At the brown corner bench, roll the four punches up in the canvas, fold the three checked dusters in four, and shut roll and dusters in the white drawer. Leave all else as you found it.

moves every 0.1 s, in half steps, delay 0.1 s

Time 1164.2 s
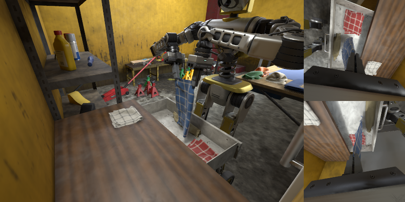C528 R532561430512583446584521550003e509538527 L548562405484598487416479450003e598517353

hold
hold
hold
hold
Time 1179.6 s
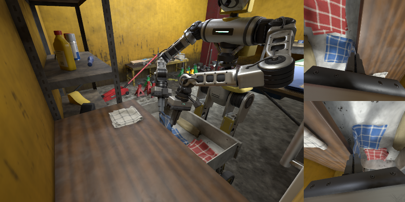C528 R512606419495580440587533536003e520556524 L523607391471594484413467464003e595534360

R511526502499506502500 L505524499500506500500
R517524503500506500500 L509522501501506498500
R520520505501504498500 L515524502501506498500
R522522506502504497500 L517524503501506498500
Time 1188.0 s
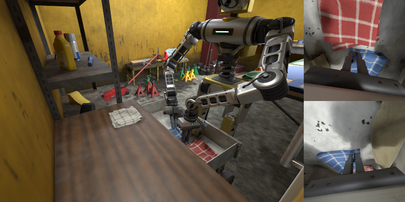C528 R532637425506584446594514532009e532567523 L542636397488599492406486468016e599546364

hold
hold
L502500501
R503496499 L503498502
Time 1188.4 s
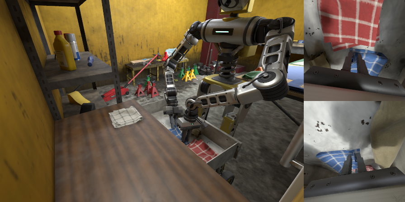C528 R532637425506584446594514532016e532567523 L542636397488599492406486468016e599546364

R506494501500500500503 L506496501500500500503
R508490502 L509492501
R508488502 L508488502
R508484502 L508486502
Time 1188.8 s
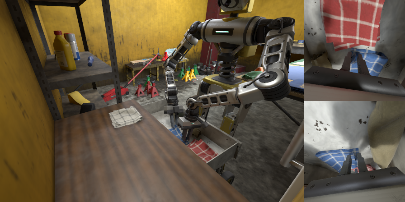C528 R533636425506584446594514532019e532567523 L543635397488599492406486468019e600545363

R507482504500500500504 L505484503500500500504
R501478503500498500500 L501480503502498501500
R495474504503496502503 L498474503503496502500
R489466503505496503500 L493468503503496502500
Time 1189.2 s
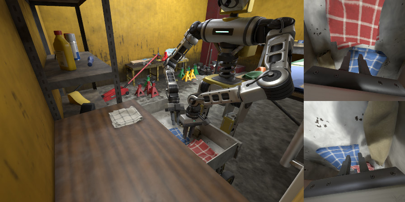C528 R534631426506584447593514533026e531566525 L544631398488599493407486467023e601543361

R485460505504496500503 L487462506504496500505
R479456508504496500500 L486456508506496501500e491478492
R474454508506494501500 L483454508505496503503
R473452507505494503500 L480454509505496503500
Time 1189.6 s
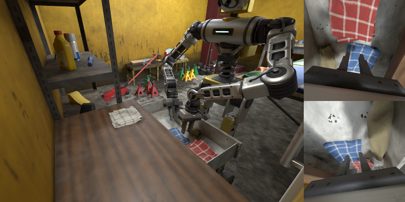C528 R531624427507586450592514536029e527563526 L542623399487599496408486464028e601540359

R471452508507496504505 L477454511508494502503
R467452512510496504500 L473452517510494504500
R461452514510494504503e467464496 L466450517510494504500
R456450515510494504500 L460450520510496504500
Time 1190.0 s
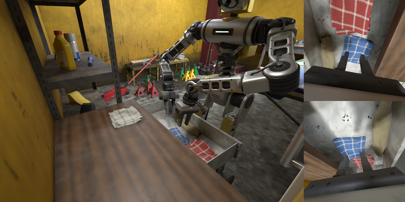C528 R525613429506589455590514540034e521557526 L537613401484599500410486459034e599536358

R450448516511494505500 L455450524510496506505
R445446518511494505500 L450448528510494506500
R444448519510496506503 L447448529511494505500
R452458517509496505500 L453456523510496504500
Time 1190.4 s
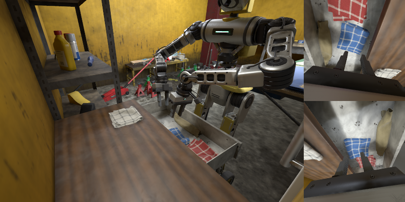C528 R512600433505593463588514546040e514547526 L526600407480598508412486454039e593533361

R465470511 L466468517505498503500
R480482506502498501500 L483482508
R492494502502500501500
hold
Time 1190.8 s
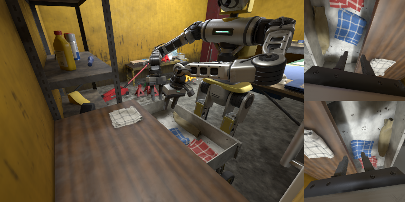C528 R506594436504594466586514548040e512544526 L520594410478597511413486452039e590531362

hold
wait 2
L500500500
Re498504499 Le498498499
R500498500e496508500 Le498502496
